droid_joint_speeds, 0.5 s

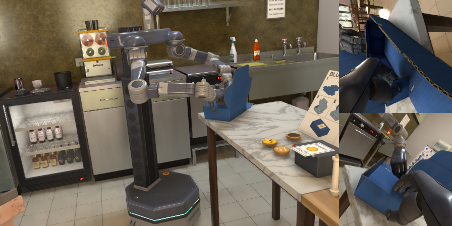R joints 50 64 -85 72 126 -69 -84, 497 -108 897, 0 43 -90, -1 90 43, 47, tips 15 17 124, 21 77 125, 4 82 125, -13 77 122, -27 79 109. L joints 56 69 -103 100 72 -32 -69, 527 117 863, 69 1 -73, 12 99 13, 0, tips 17 -42 124, 21 -55 127, 5 -50 123, -12 -45 120, -27 -50 109. Torso joints 557. Base. Camera 1130 -1536 1335, -53 80 -28, 85 53 -8

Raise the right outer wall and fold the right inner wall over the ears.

[0.23, 0.06, -0.18, 0.53, -0.27, 0.47, 0.58, 0.33, 0.000, -0.018, 0.000, 0.002, 0.027, 0.000, -0.001, 0.019, 0.001, 0.000, 0.019, 0.000, 0.000, 0.015, 0.000, 0.00, 0.00, 0.00, 0.00, 0.00, 0.00, 0.00, 1.00, 0.000, 0.000, 0.000, 0.000, 0.000, 0.000, 0.000, 0.000, 0.000, 0.000, 0.000, 0.000, 0.000, 0.000, 0.000, 0.000, 0.000, 0.000, 0.000]
